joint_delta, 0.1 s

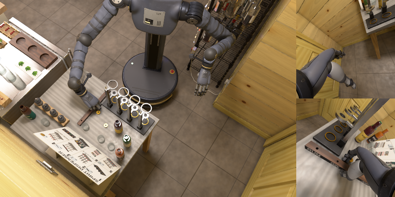R joints 46 35 -37 63 80 -73 -61, 616 -259 24, 0 0 -100, 39 92 0, 33, tips 15 23 124, 23 71 126, 6 71 125, -10 40 66, -21 39 60. L joints -14 52 19 138 47 -85 27, 394 347 145, 0 0 -100, -100 0 0, 96, tips 15 12 123, 21 -106 124, 4 -106 125, -13 -107 122, -28 -104 102. Torso joints 678. Base. Camera 1155 137 1463, -42 -5 -91, -21 98 4

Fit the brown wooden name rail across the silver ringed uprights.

R497497500495498505494501t500500500r500500500l500500500 B500500500
